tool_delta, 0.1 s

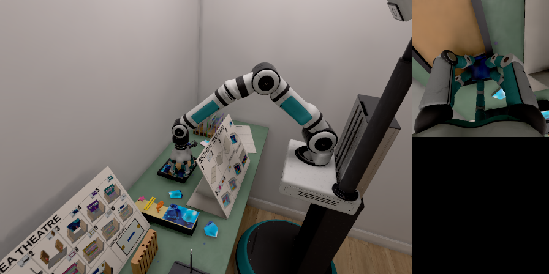R -84 805 909, 0 100 0, -8 0 -100, 44, tips 0 -31 146, 26 -6 145, 18 21 145, -18 26 146, -26 -9 146. Base. Camera 841, 2 55 84, 100 -4 0

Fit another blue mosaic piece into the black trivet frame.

R500502501500500500485t500505498i491501496m493495496r506492496l510505495 B500500500
